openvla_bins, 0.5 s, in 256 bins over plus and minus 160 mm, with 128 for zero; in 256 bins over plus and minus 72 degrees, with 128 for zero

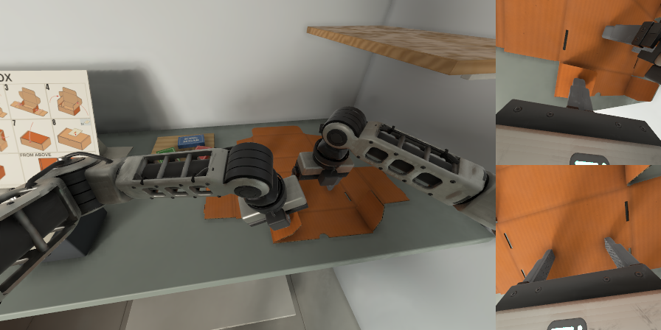R 170 58 517, -2 60 80, 100 -6 7, 95. L 80 117 419, 37 52 77, 91 -37 -19, 0. Base. Head 6 40. Camera 393, 0 -77 -64

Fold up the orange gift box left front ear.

128 128 128 128 128 128 223 114 121 120 128 128 128 35 128 128 128 128 128
